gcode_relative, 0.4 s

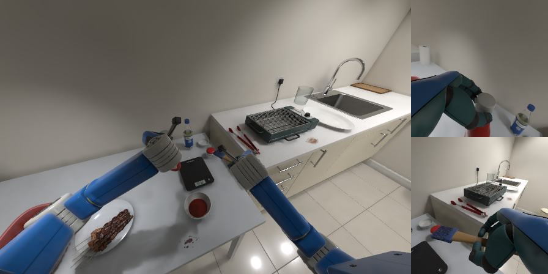R 525 -134 1041, 47 32 -82, 58 -82 1, 4, tips 18 34 107, 19 61 108, 6 45 63. L 587 141 1134, 78 -25 -57, -31 -95 0, 32, tips 15 -23 124, 21 -71 126, 4 -69 125. Base. Head -3 38. Camera 142 5 1479, 79 -4 -62, -5 -100 1

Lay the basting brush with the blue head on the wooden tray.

T1 G91 G1 X0.0 Y-1.3 Z-0.2 A0.1 B0.0 C0.0 S0.2
T1 M100 (thumb) -0.1 -1.8 0.1
T1 M100 (middle) 0.0 0.0 1.1
T2 G91 G1 X0.0 Y-1.4 Z0.2 A0.2 B0.0 C0.0 S16.8
M100 (base) -13.9 -105.4 -1.5
